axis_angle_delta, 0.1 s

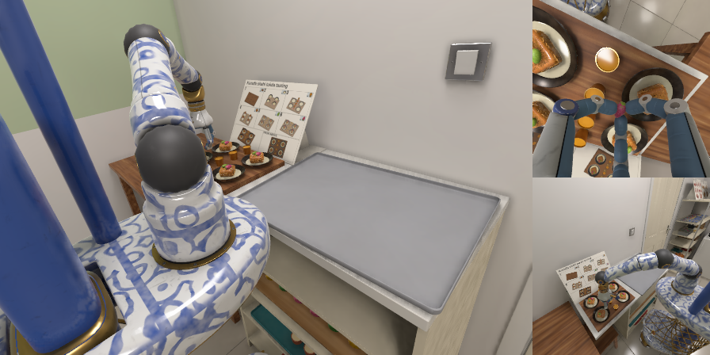R 370 501 84, 0 -1 -100, 11 99 -1, 13, tips 0 -15 132, 13 7 133, -12 6 132. Base. Camera -94 -442 460, 55 70 -46, 75 -65 -11

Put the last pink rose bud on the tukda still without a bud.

position: -1.3 4.1 -1.1; rotation: 0.25 -0.09 0.96 2.1; gripper: 0.0; thumb: 0.0 0.3 -0.2; index: -0.3 -0.3 -0.2; middle: 0.2 -0.2 -0.1
base: 0.0 0.0 0.0
